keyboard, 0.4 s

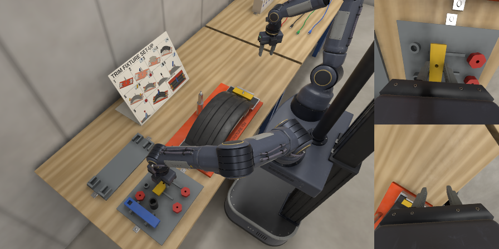R 414 874 1122, 0 100 0, 99 0 15, 50. L -106 1017 450, 0 100 0, 81 0 -59, 35. Base. Camera 1046, -1 80 60, 100 1 0

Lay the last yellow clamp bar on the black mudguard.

L> r51 w1 x34
